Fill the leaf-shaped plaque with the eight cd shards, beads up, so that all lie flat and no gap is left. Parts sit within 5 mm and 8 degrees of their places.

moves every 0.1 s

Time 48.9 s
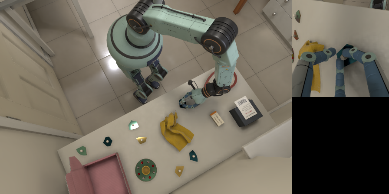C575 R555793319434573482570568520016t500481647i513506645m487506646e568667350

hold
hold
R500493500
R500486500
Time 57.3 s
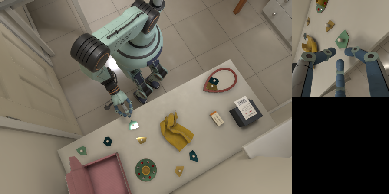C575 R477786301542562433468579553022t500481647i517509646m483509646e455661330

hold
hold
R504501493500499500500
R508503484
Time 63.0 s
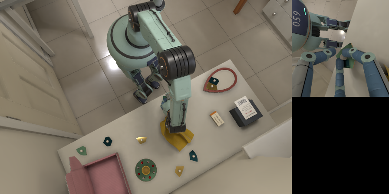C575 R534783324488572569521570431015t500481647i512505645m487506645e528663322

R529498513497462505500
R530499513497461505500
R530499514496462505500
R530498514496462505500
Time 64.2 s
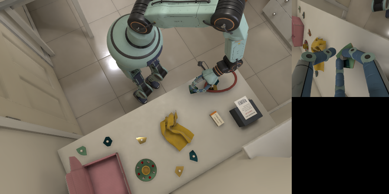C575 R570781339435564459563576518015t500481647i512505645m487506645e575661370

R530498512497461504500
R531498512498461504500
R532498511499462504500
R533498509499462504500
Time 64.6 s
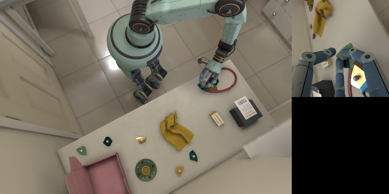C575 R585780343466559427538580547015t500481647i512505645m487506645e579660385

R534498508499461504500
R535498507500461504500
R537499505501461505500
R539501502501461505500
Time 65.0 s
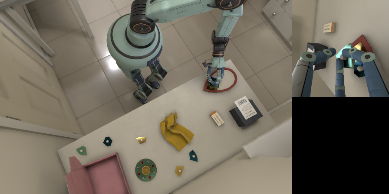C575 R602779345508559420499580559015t500481647i512505645m487506645e578657391

R538503500502463504500
R529509499502472503500
R518513498501482503500
R508512499500491502500
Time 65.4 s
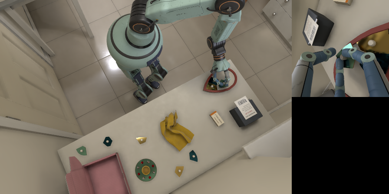C575 R614784345533562429473578556015t500481647i512505645m487506645e578658387

R502508500500497501500
R500504500
hold
hold
hold
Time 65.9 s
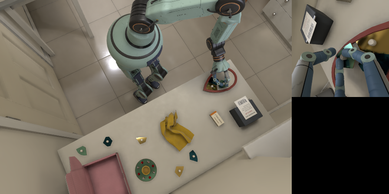C575 R614785346533562429472578556015t500481647i512505645m487506645e579660386

R500504499
R500507498500500499500
R500507498
R500507498
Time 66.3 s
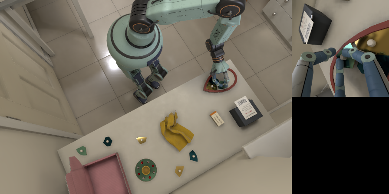C575 R614787345534562429473578556015t500481647i512505645m487506645e580662386

R500506499
R500505500
R500504500
R500504500
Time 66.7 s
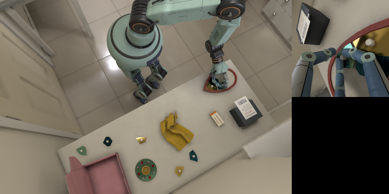C575 R614790345534562429473578556015t500481647i512505645m487506645e581664385

R498503499
R497502498
hold
hold
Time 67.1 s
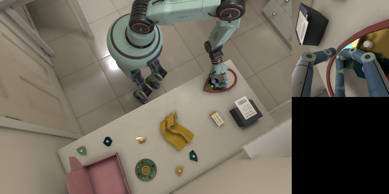C575 R614791344534562429473578556015t500481647i512505645m487506645e581665385

hold
Ri503502500m497502500
hold
Ri503502500m497502500
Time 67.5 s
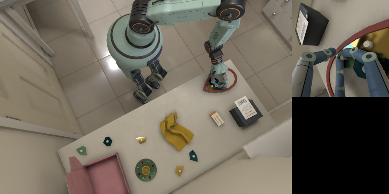C575 R614791344534562429473578556019t500481647i514507645m485507645e581665385

Ri503502499m497502499
Ri503502501m498502501
Ri502502501
Rm500501501
Ri500501501m501501501
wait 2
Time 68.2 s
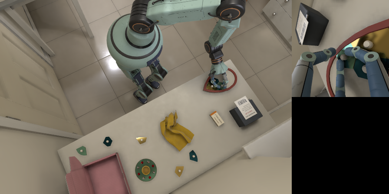C575 R614791344534562429473578556023t500481647i517509646m483510647e581665385

R500495499i499500500
R498488498
R492478490502501503500
R486471479503503508500
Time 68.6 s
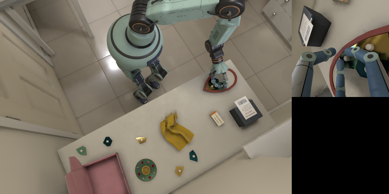C575 R612785343532563430472577557023t500481647i517509647m483510647e578659383

R477473464506503513500
R470480453510503517500
R465487448513503516500
R464491447514502512500
